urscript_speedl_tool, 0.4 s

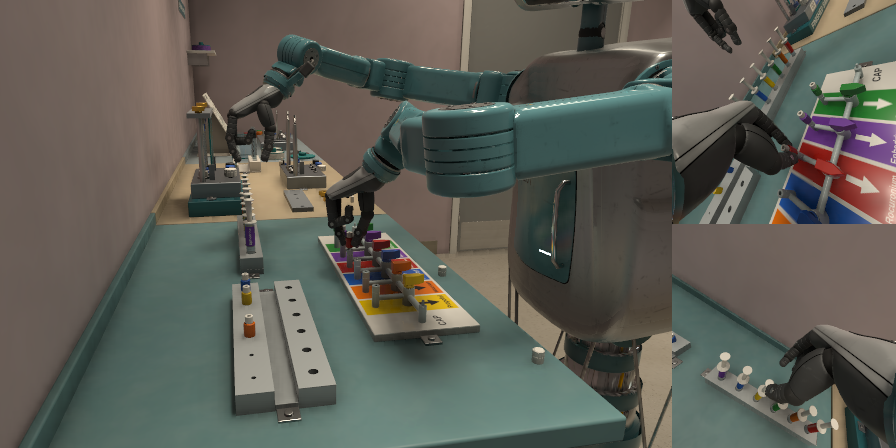R -162 141 1016, 5 97 -24, -98 0 -20, 21, tips 15 22 124, 15 72 125, 6 44 74. L 23 271 895, -1 100 1, 91 1 -40, 1, tips 15 -35 124, 16 -56 125, 6 -45 63. Base. Camera 335, 0 26 96, 100 0 0

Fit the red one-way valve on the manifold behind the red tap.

speedl(in_tool([0.000, 0.000, 0.000, 0.00, 0.00, 0.00]), a=5) # right
rq_move(198) # right
set_thumb([0.000, 0.000, 0.000]) # right
set_index([0.000, 0.000, 0.000]) # right
set_middle([0.000, 0.000, 0.000]) # right
speedl(in_tool([-0.002, 0.001, 0.016, 0.00, 0.00, 0.00]), a=5) # left
rq_move(255) # left
set_thumb([-0.002, 0.000, -0.001]) # left
set_index([0.000, 0.004, -0.005]) # left
set_middle([0.000, 0.000, 0.000]) # left
set_base([0.000, 0.000, 0.000])
